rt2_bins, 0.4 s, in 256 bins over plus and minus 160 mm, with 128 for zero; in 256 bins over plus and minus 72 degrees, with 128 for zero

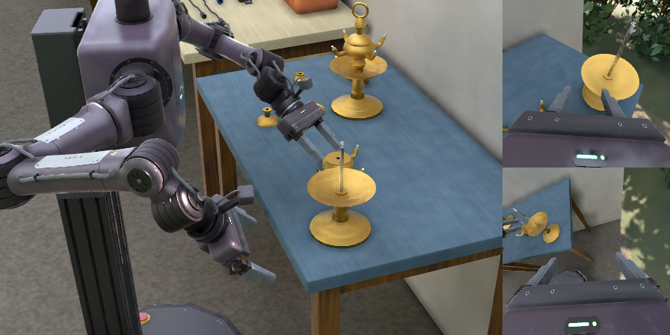R 294 -492 1064, 57 37 -73, 24 -93 -28, 110. L 465 11 945, 61 -55 -57, -67 -74 0, 58. Base. Camera 307 -1537 1910, -1 84 -54, 100 -1 -4

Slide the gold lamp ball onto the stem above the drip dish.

0 128 128 128 128 128 128 0 131 204 127 128 128 154 120 128 128 128
